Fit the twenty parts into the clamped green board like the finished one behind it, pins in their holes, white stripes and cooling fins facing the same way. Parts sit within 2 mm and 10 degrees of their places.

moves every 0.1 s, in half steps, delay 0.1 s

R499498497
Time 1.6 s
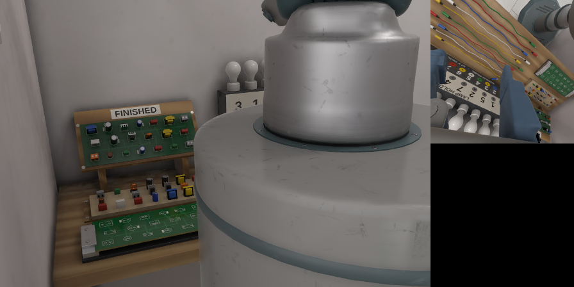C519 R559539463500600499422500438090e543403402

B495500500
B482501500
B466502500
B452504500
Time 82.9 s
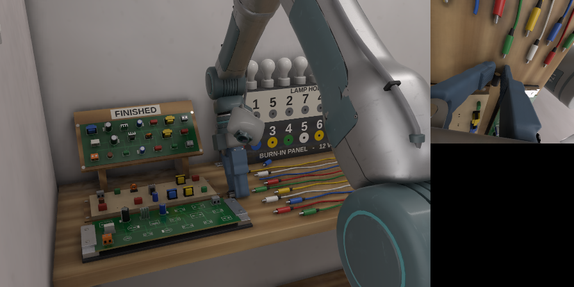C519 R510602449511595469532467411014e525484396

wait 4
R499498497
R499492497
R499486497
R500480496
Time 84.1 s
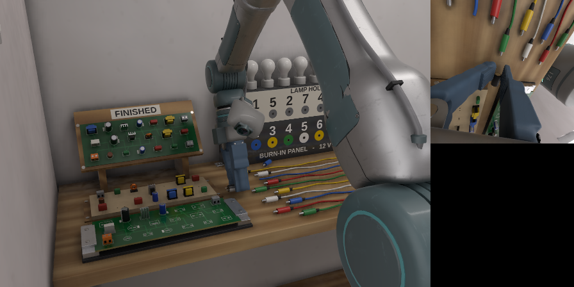C519 R510598449511594469532467411014e525482395

hold
hold
R499496497
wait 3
R501490487
R503484471
R507480441
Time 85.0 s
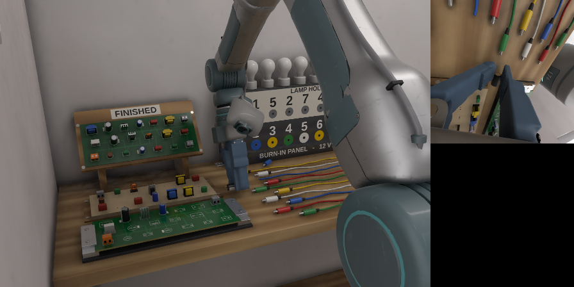C519 R510597449512594469532467411014e525482394

R511482414
R512486396500502500500
R512492396
R508498414
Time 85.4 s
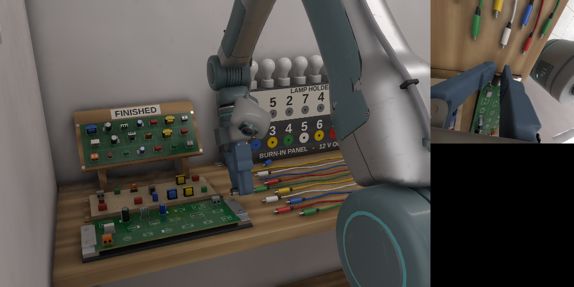C519 R512594434511595470532468411014e527473384

R506498439
R503498467
hold
hold
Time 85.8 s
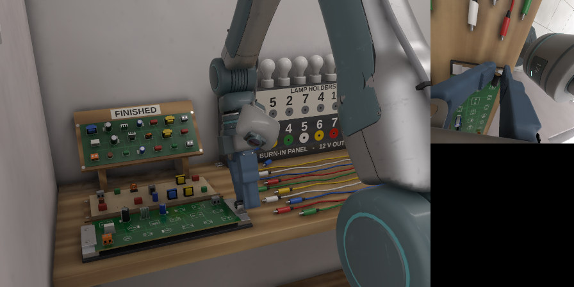C519 R513594421511595470532468411014e529468376

hold
hold
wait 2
R501502498
R501508498
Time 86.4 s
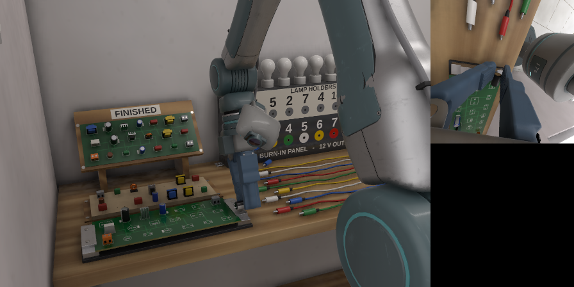C519 R513594421511594469532467411014e529468376

R502508497
R499506497
hold
hold
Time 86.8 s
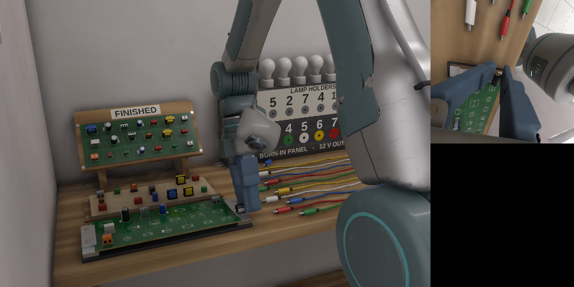C519 R513596421511594469532467411014e528469377

hold
R501498498500502500503
hold
hold
hold
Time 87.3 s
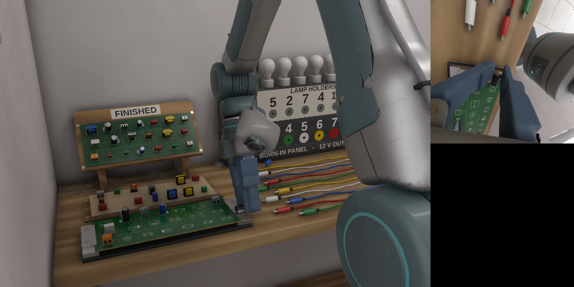C519 R513596421511594469531467411017e528469377

hold
hold
R499498497507500504500
R499500497513500505500
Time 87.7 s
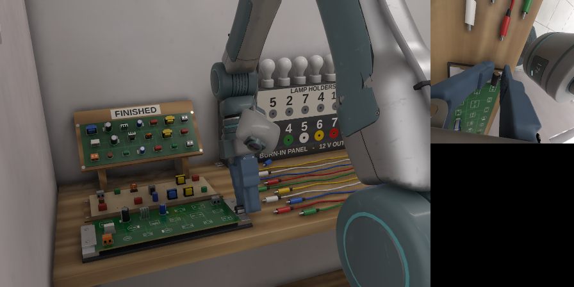C519 R513596421511594469531467411017e528469377

R500502496518500506500
R499504497518500506500
R499504497519500507500
R499502497518500506500
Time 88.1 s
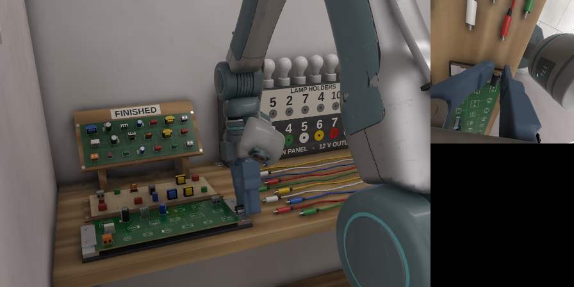C519 R513597421507597479532477408017e530466373

R499500497512500503500
hold
hold
hold
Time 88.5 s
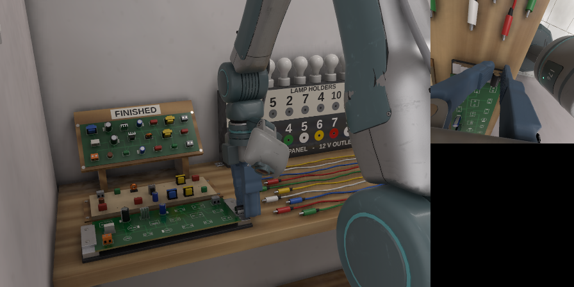C519 R513598421505599487532486406017e531464369

R501498498500500500496
hold
hold
hold
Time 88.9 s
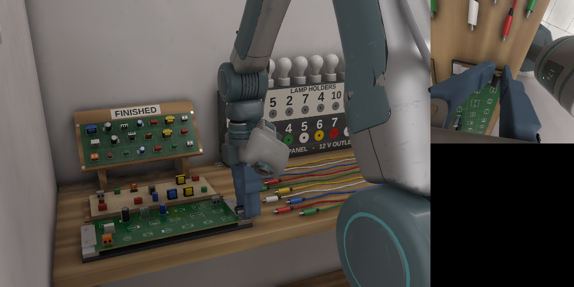C519 R513598421505599487532486406015e531464369

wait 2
R499496497
R499492497
R499486497
R501482498
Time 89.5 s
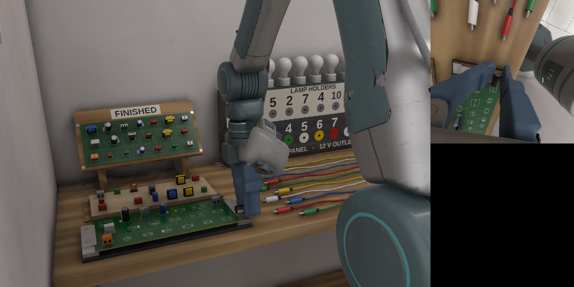C519 R513597421505599487532486406015e531464369

R501486498
hold
hold
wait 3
R502492504505500487500
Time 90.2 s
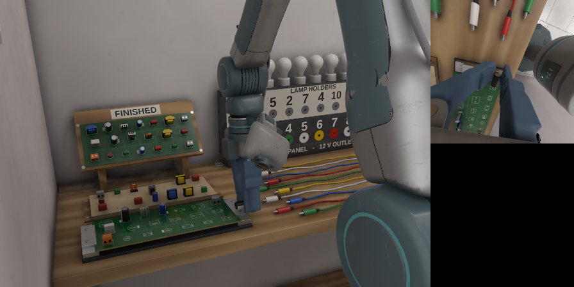C519 R513595421505599487532486406015e532463367

R506486510512500472500
R509482519520500449500
R515484525524500431500
R518488533529500419500
